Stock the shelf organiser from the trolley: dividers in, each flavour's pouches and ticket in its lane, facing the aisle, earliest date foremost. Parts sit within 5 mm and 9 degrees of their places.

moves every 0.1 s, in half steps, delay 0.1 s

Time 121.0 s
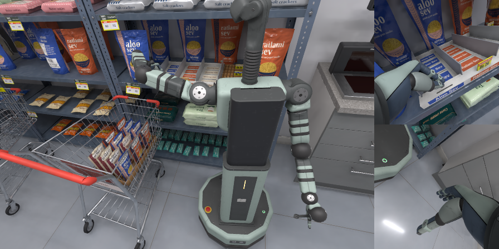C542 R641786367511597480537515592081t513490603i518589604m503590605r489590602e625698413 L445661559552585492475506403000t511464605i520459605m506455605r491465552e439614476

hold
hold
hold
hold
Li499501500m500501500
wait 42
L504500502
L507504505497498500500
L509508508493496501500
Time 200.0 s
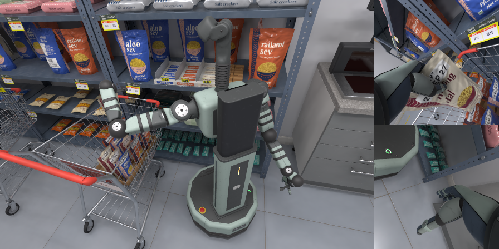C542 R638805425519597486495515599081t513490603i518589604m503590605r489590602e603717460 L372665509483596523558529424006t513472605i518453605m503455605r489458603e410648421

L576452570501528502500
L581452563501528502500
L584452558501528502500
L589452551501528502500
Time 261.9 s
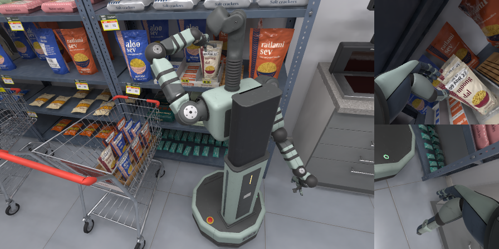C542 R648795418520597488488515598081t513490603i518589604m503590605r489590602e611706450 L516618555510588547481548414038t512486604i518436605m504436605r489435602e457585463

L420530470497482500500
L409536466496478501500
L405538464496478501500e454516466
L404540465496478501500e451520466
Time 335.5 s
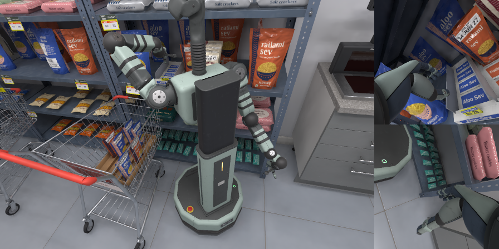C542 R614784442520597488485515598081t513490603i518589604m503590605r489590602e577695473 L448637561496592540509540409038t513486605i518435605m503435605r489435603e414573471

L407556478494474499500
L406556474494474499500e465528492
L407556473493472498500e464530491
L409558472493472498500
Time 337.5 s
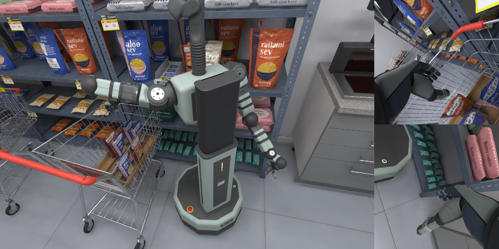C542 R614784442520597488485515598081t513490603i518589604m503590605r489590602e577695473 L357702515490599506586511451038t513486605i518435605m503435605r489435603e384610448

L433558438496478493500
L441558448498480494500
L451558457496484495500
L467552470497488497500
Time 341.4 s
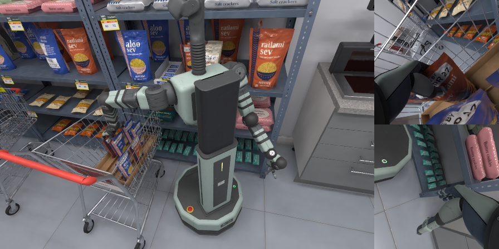C542 R614784442520597488485515598081t513490603i518589604m503590605r489590602e577695472 L342750501495600502595505468021t513477605i518443606m503444606r489445603e386641465

Lt500494500i500506500m500506500r500506499
Lt500493499i500506499m500506499r500505499
Lt500495499i500505500m500503500r500504499
Lt500493498i500504499m500502499r500505500
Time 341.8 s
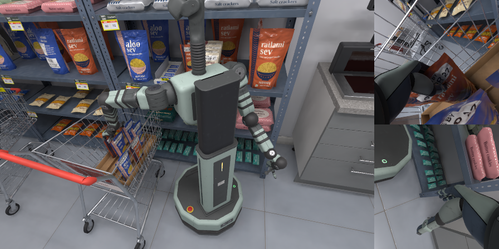C542 R614784442520597488485515598081t513490603i518589604m503590605r489590602e577695472 L342750501495600502595505468012t513473605i518449606m503450605r489451602e386641465

hold
Lr501504500
hold
hold
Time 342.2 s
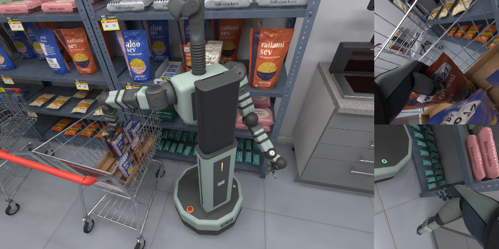C542 R614784442520597488485515598081t513490603i518589604m503590605r489590602e577695472 L342750500495600502595505468008t513471605i518450605m503451605r489455603e386641465

hold
L502492499
L502484499
L502470499
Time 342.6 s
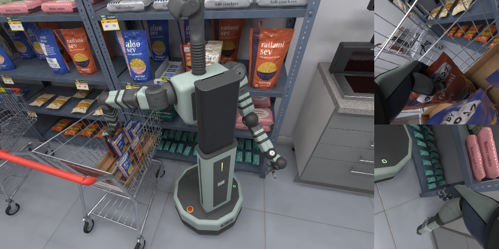C542 R614784442520597488485515598081t513490603i518589604m503590605r489590602e577695472 L342749500495600502595505468007t513471605i518450605m503451605r490455603e386640464

L500454497
L499434498
L499420498
L500410497
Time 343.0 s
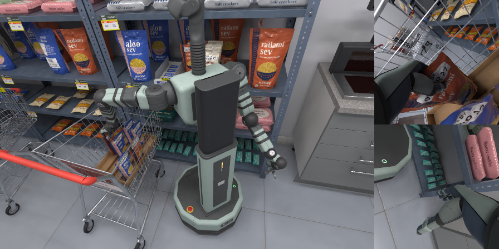C542 R614784442520597488485515598081t513490603i518589604m503590605r489590602e577695472 L342739501496600502595505468007t513471605i518451605m503451605r490455603e383629458

L500404497e494440445
L500398497498500501500e496450439
L500396497e501452439
L500394497500500503500
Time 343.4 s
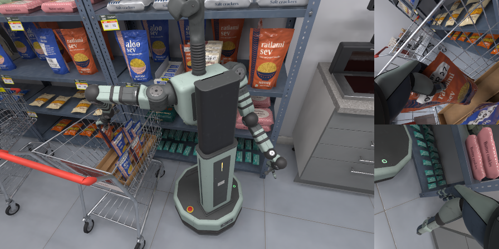C542 R614784442520597488485515598081t513490603i518589604m503590605r489590602e577696473 L342719500496600502595505468007t514470605i518451605m503451605r490455603e382618446

L500394497501500504500
L502400499
L502410499500500503500
L502434499
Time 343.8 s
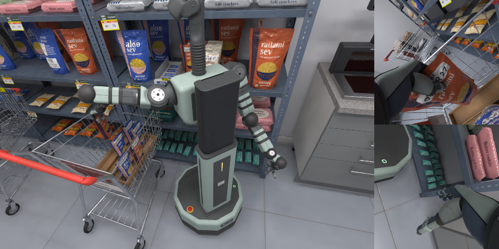C542 R614784442520597488485515598081t513490603i518589604m503590605r489590602e577696473 L342698500494600503594507468007t514470604i518451605m503451605r490455603e384611436

L502458499
L500480500
L501492502
hold
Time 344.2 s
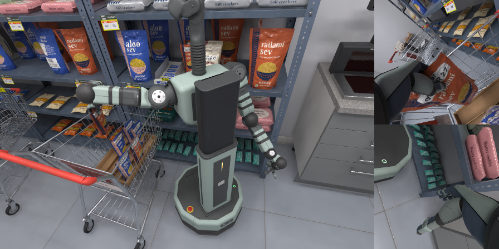C542 R614784442520597488485515598081t513490603i518589604m503590605r489590602e577696473 L342690500494600502594507468007t514470604i518451605m503451605r490455603e385609434

hold
hold
hold
hold
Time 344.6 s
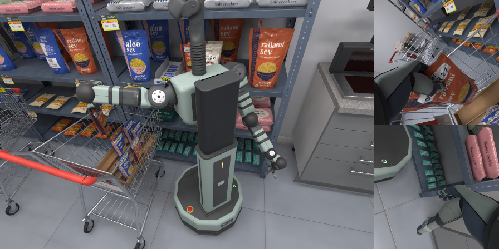C542 R614784442520597488485515598081t513490603i518589604m503590605r489590602e577696473 L342690500494600502594507468007t514470604i518451605m503451605r490455603e385609434

hold
L508492504501502502500
L516486507500504503500
L529478513500508503500
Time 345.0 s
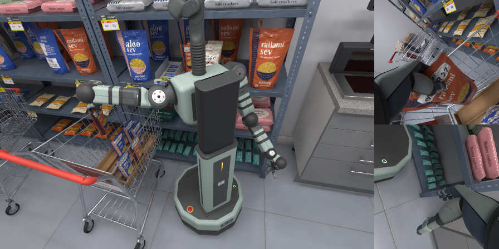C542 R614784442520597488485515598081t513490603i518589604m503590605r489590602e577696473 L343690501493600503594508467007t514470604i518450605m503451605r490455603e385609434

L539470519501510502500e502494496
L552460525501514502500
L562454531501516502500
L573444538501520502500
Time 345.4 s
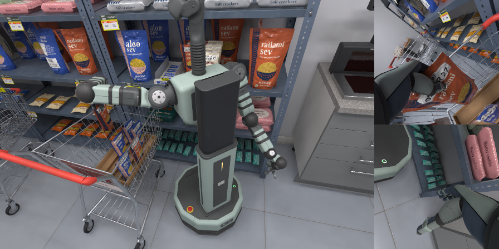C542 R614784442520597488485515598081t513490603i518589604m503590605r489590602e577695473 L352683506492600504591509459007t514470604i518450605m503451605r490455603e386606434

L580440540500522503500
L583438541500522503500
L583438541501522502500
L584440539501524502500
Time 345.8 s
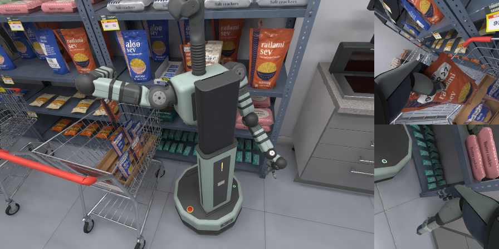C542 R614784442520597488485515598081t513490603i518589604m503590605r489590602e577695473 L368670514491599506583511445007t514470604i518450605m503451605r490455603e389596438

L585440536501524502500
L586440535503526503500e522460518
L586440532503526503500e524462514
L587442530501526502500e527460514
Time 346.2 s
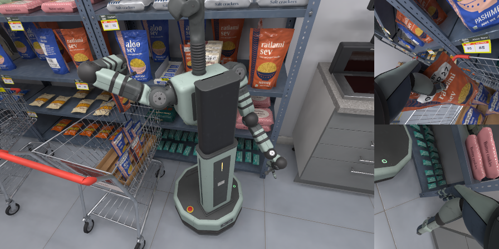C542 R614784442520597488485515598081t513490603i518589604m503590605r489590602e577695473 L386658523490599509571514431007t514470604i518450605m503451605r490455603e394587442

L588442528501526502500e530460514
L591444528501528502500e529464513
L593444527504528502500e520476515
L591448526504528502500e518480516
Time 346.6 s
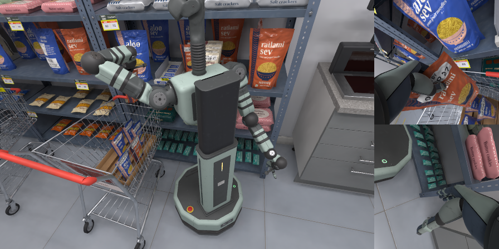C542 R614784442520597488485515598081t513490603i518589604m503590605r489590602e577695473 L405645529491599513555516418007t514470604i518451605m503451605r490455603e400579446

L591452526503530500500e518484522
L594452529503530500500e518484524
L595454527503530500500e523480525
L597458526503532500500
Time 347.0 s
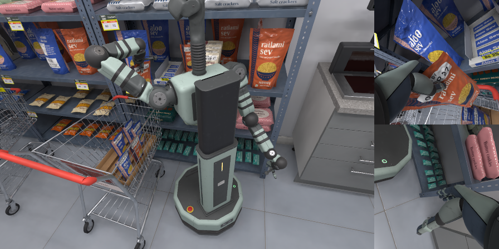C542 R614784442520597488485515598081t513490603i518589604m503590605r489590602e577696473 L424635536493598517537519409006t514470604i518451605m503451605r490455603e405575451

L597460523504532502500
L597462523504532502500
L599466522504532499500
L600470521504532499500
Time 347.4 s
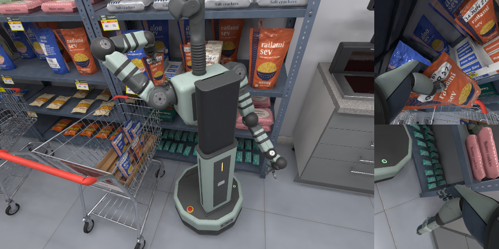C542 R614784442520597488485515598081t513490603i518589604m503590605r489590602e577696473 L445626541496598521514521403006t514470604i518451605m503451605r490455603e412570456

L602472520504532499500
L599476519503530500500e531490537
L597480523502530499500
L586486535503526497500
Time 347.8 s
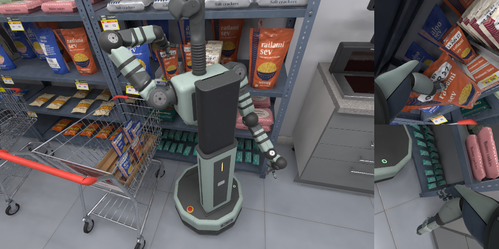C542 R614784442520597488485515598081t513490603i518589604m503590605r489590602e577696473 L467620546501597524491524403006t514470604i518451605m503451605r490455603e419567463

L575492544504520499500
L561502551503514500500
L550510557502512499500
L537522563
